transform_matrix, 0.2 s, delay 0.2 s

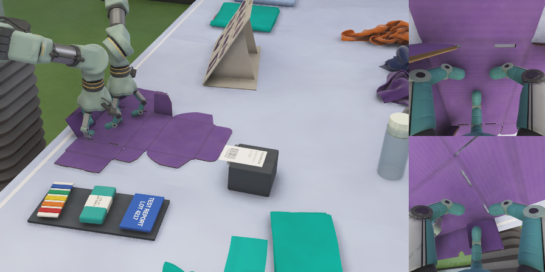R 510 -99 837, -7 12 -99, -89 -45 1, 46, tips 0 -31 132, 26 15 132, -28 15 133. L 533 52 802, 3 0 -100, 89 46 3, 46, tips 0 31 132, 26 -16 132, -26 -16 132. Base. Camera 1157 -1378 1656, -21 83 -51, 97 26 3
right matrix: 0.448 -0.891 -0.070 0.510 -0.883 -0.454 0.117 -0.099 -0.137 0.010 -0.991 0.837; gripper: 0.046; thumb: 0.000 -0.031 0.132; index: 0.026 0.015 0.132; middle: -0.028 0.015 0.133
left matrix: -0.460 0.888 0.028 0.533 0.888 0.460 0.000 0.052 -0.013 0.025 -1.000 0.802; gripper: 0.046; thumb: 0.000 0.031 0.132; index: 0.026 -0.016 0.132; middle: -0.026 -0.016 0.132
base: 0.000 0.000 0.000

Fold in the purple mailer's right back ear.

right matrix: 0.446 -0.894 -0.036 0.518 -0.873 -0.444 0.202 -0.139 -0.196 -0.059 -0.979 0.869; index: 0.027 0.015 0.132; middle: -0.027 0.015 0.133
left matrix: -0.459 0.888 0.036 0.532 0.888 0.459 0.001 0.052 -0.015 0.032 -0.999 0.787; gripper: 0.060; index: 0.034 -0.022 0.139; middle: -0.038 -0.017 0.137
